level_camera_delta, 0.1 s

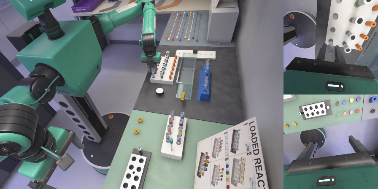R -268 427 149, 0 100 0, -28 0 -96, 110. L -29 657 792, 0 100 0, 96 0 -29, 27. Base. Camera 748, -11 74 67, 99 15 0

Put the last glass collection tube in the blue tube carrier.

L500500501499500501484 B500500500
